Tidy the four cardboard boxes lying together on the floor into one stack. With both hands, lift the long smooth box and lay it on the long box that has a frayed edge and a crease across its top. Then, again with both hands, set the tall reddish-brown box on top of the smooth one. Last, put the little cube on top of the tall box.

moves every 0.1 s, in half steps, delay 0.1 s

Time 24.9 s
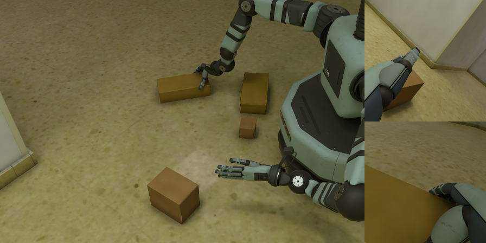C542 R493785632444582488480500598081t516477597i518598599m503597601r490603594e546680607 L521743474460508591591498541025t547413562i522380581m504371585r485378582e578702395

R519500494500470500500
R517500493500470500500t493502500r501496502
R515500492500470500500
R514500491500470500500
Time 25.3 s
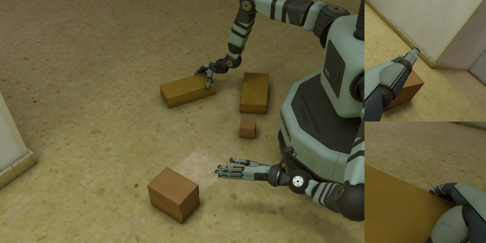C542 R497785630449582475456501590081t515478596i518598599m504597601r490602595e546679607 L521743474460508591591498541025t547413562i522380581m504371585r485378582e578702395

R512500491501470503500
R512500491501470503500
R512500491500468500500
R510500490500470500500
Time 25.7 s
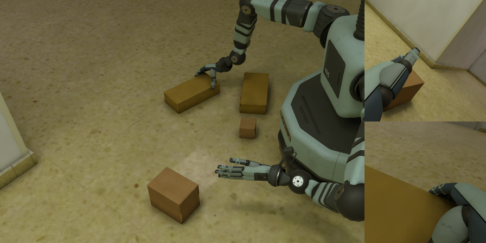C542 R500785628454582465440501580081t515478596i518598599m504597601r490602595e546682607 L521743474460508591591498541025t547413562i522380581m504371585r485378582e578702395

R508500489502470501500
R508500489502470501500
R508500489500468500500
R507500488499470502500
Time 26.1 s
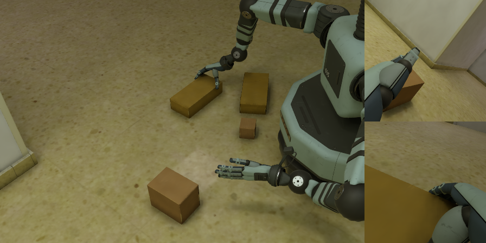C542 R502785625465582455422501562081t515478596i518598599m504597601r490602595e547687608 L521743474460508591591498541025t547413562i522380581m504371585r485378582e578702395

R506500485499470502500
R506500485500470500500
R506500485500470500500
R504498484501470503500
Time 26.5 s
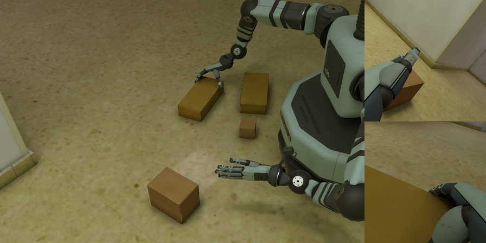C542 R504785622475582448411501545081t514478596i518598599m504597601r490602595e548691609 L521743474460508591591498541025t547413562i522380581m504371585r485378582e578702395

R503498481501470503500
R503500481500470500500
R502500480500472500500
R502498479499472502500
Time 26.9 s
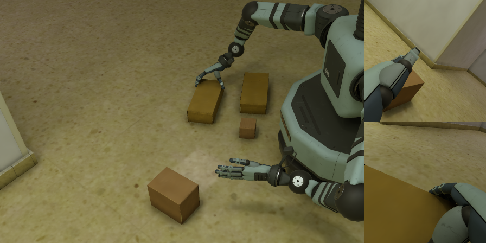C542 R505785618487582444403501524081t514478596i518598599m504597601r490602595e549695610 L521743474460508591591498541025t547413562i522380581m504371585r485378582e578702395

R502498479499472502500
R502498480500478500500t496501500m500495501r500496502
R501500485500484500500
R500500491499490502500
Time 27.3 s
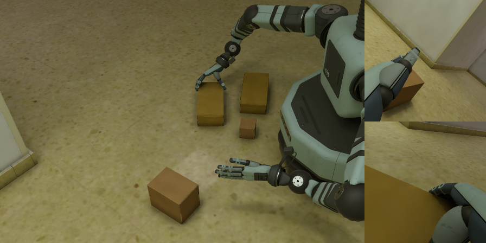C542 R506785614498582443400501506081t513478596i518597599m503597601r490602595e550698610 L521743474460508591591498541025t547413562i522380581m504371585r485378582e578702395

hold
hold
R500498500t498502501m501496501r500497501
R500496500t499500500i500498501m500498500r500499501
R500492500t500499500i500501500m500501500r500501500e503490506
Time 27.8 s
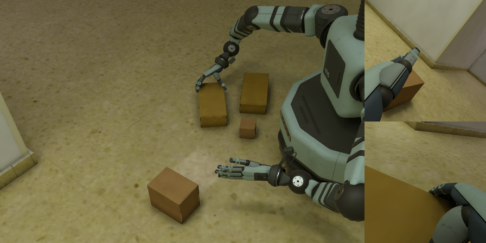C542 R506785613499582442400501503081t513477596i518598599m503597601r490602594e550699610 L521743474460508591591498541025t547413562i522380581m504371585r485378582e578702395

R500488500r500501500e504484509
R500474500t500499499i500501499m500501499r500500499e501470507
R500462500t500499499m500501499r500501499e501454507
R502450501t500497498i500502498m500502498r500503498e499446506
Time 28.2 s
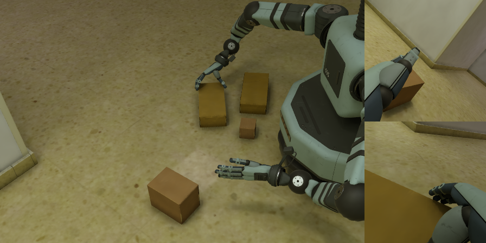C542 R506779613499582442400500503081t513476595i518599598m503599600r490603594e551692612 L521743474460508591591498541025t547413562i522380581m504371585r485378582e578702395

R502448501t500494495i500507495m500508494r500506495e501446507 L500500504501500498500
R500458500496504495500t500494495i500510492m500510492r500507494 L496502529503504490500
R502474501490510490500i500509493m500509493 L492504557505506482500
R501480503484514487500t500498498e510480510 L490506574507508474500
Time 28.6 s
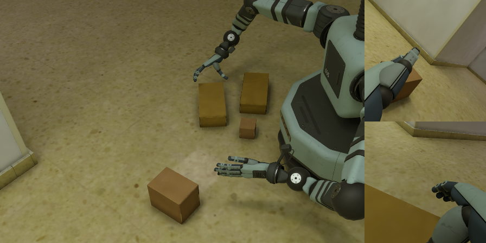C542 R506771613500579439400504507081t513470590i518608591m503608593r490610588e551683613 L520744480463509592592490538025t547413562i522380581m504371585r485378582e574702398

R502478505482518488500t500499498m500503498e519480519 L489506580510510469500
R504478505480520487500e517482516 L489506580510510469500
R504480505481520485500e510488510 L490508577508510468500
R505482507481518485500e512492511 L491508572509510466500
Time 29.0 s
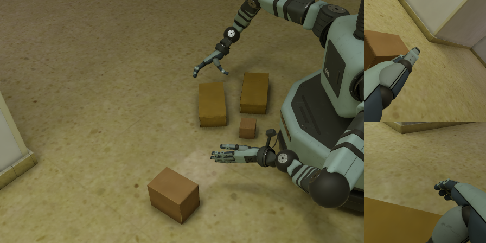C542 R506766614498570429403517519081t513469588i518610590m503611591r490611587e554679616 L518746498472509596589465529025t547413562i522380581m504371585r485378582e562699406

R507484508481518485500 L490504569509510466500
R507484508481518485500 L489506567508512468500
R509484509481518485500 L489506567510512469500
R509486509481518485500 L491506568511510467500
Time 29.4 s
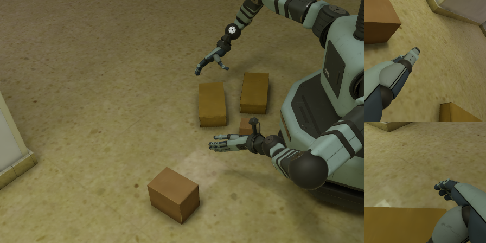C542 R508763616495559420410532529081t513469588i518610590m503611591r490611587e557677619 L515747514483507598580443518025t547413562i522380581m504371585r485378582e552693416

R510488510481518485500 L490506569509510466500
R510488510483518486500 L489506567509510466500
R514488512483520486500 L491506568511510467500
R513490514481520485500 L492506570511510467500
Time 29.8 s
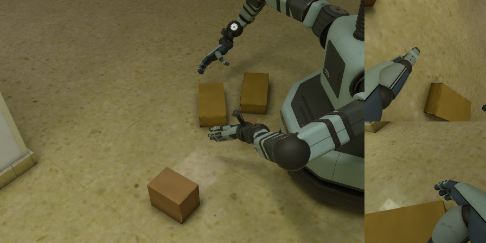C542 R510760618489548413419546536081t513469588i518610590m503611591r490611587e561675622 L513749529492502600564423507025t547413562i522380581m504371585r485378582e545690428

R513490514481518485500 L491508572509510466500
R515492515481518485500 L489508576508510468500
R516492513481518485500 L488508577510510469500
R516492513483516486500 L490506574509510471500
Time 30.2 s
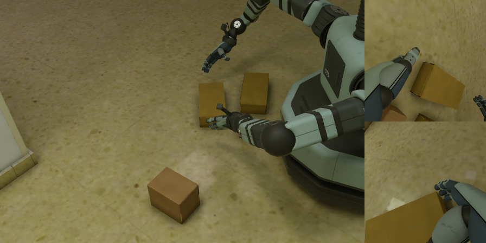C542 R513759621482537409431561538081t513469588i518610590m503611591r490611587e565675625 L510750546499495600543410496025t547413562i522380581m504371585r485378582e541692442

R516494513484516487500 L491506572510510473500
R512494511489512492500 L492504561507506479500
R510496510492508493500 L495504547504504484500
R506496506496504495500 L497500526
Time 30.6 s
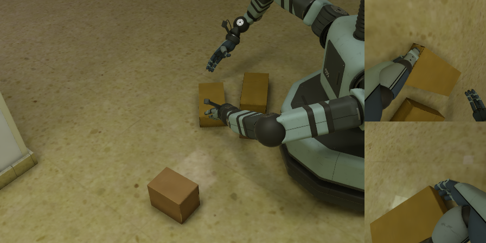C542 R515758624476530408440570538081t513469588i518610590m503611591r490611587e568675627 L508752560504489599526404488025t547413562i522380581m504371585r485378582e540697454

R502498501498502499500
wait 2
L500498500
hold
Rt504502503i500501500
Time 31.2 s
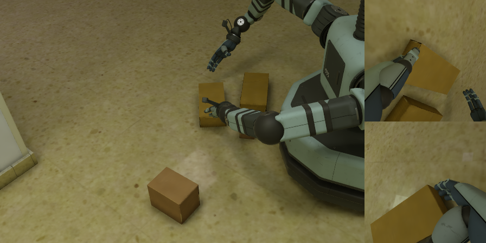C542 R515758624475529408440570538081t513469588i518610590m503611591r490611587e568676627 L508752561504489599526404488025t547413562i522380581m504371585r485378582e540697455

Rt528520510i501504498m500502500r500501500
Rt550549505i503505496m500508500r499504499
Rt552576488i504507494m500515496r497505498
Rt523589470i503506495m501515494r496508496
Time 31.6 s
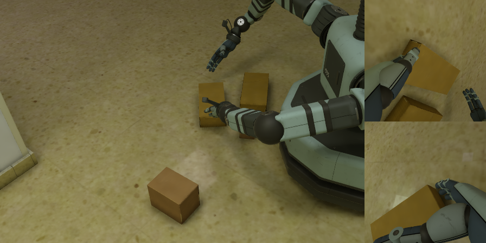C542 R515758624475529408440570538081t562510595i520615586m503620590r488615586e568676627 L508752561504489599526404488025t547413562i522380581m504371585r485378582e540697455

Rt488576467m501507498r497505497
Ri501503497
Rt479521490m500501500r499502498
Rm500501499
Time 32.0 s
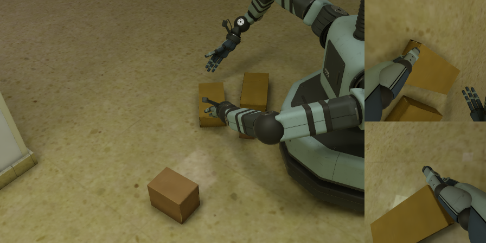C542 R515758624475529408440570538027t552584563i522620582m504628587r485620583e568676627 L508752561504489599526404488025t547413562i522380581m504371585r485378582e540697455

R501506498t495503499 L500508500
R502524496 L499526502500502500500
R500544496500502500500 L498546504
R501558494t499500501 L497558505503502499500
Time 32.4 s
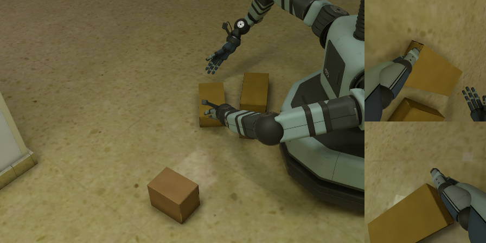C542 R515763623475529408441571538025t548587562i522621581m504629586r485622581e569680628 L508758561505489599526404488025t547413562i522380581m504371585r485378582e540701457

R501560489501502498500 L497560510503502499500
R502548480 L499548518
R498530474 L499530522
R499514472 L500514525
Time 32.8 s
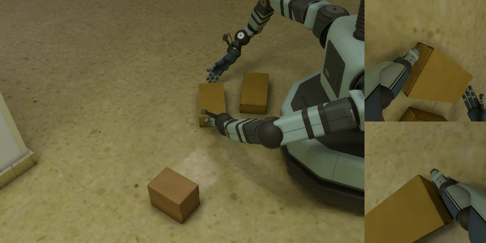C542 R515774619474529408441571539025t547587562i522621581m504629586r485622581e568688627 L508769565506488599525404487025t547413562i522380581m504371585r485378582e543710464

R500502475 L501504523
R499498477 L501500523
R500498479 L500498521
R502498480 L503496520
